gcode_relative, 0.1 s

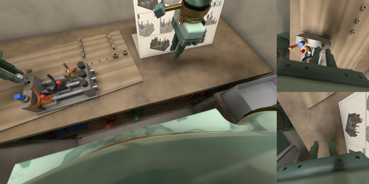R 415 -223 967, 0 1 -100, 99 -11 0, 30. L 450 335 964, 1 -1 -100, 100 7 0, 21. Base. Camera 165 -15 1253, 39 -10 -91, -25 -97 0

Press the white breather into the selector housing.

T2 G91 G1 X0.0 Y0.0 Z0.0 A0.0 B0.0 C0.0 S0.0
